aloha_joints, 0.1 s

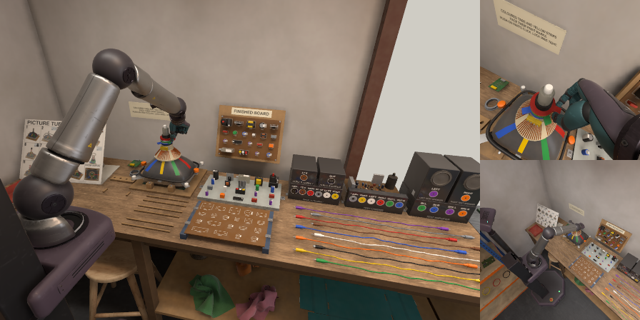R joints 26 41 19 82 30 27 -35, 688 -35 239, 3 31 -95, 100 5 5, 5, tips 15 33 124, 16 60 125, 7 45 63, -10 43 56, -22 42 51. Torso joints 683. Base. Camera -336 -544 708, 87 16 -46, 20 -98 3
[0.454, 0.711, 0.339, 1.432, 0.517, 0.467, -0.615, 0.05, 0.015, 0.033, 0.124, 0.016, 0.060, 0.125, 0.007, 0.045, 0.063, -0.010, 0.043, 0.056, -0.022, 0.042, 0.051, 0.683, 0.000, 0.000, 0.000]

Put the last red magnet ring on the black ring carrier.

[0.453, 0.703, 0.335, 1.428, 0.514, 0.478, -0.609, 0.08, 0.015, 0.030, 0.124, 0.016, 0.061, 0.125, 0.007, 0.045, 0.062, -0.010, 0.043, 0.056, -0.021, 0.041, 0.051, 0.683, 0.000, 0.000, 0.000]
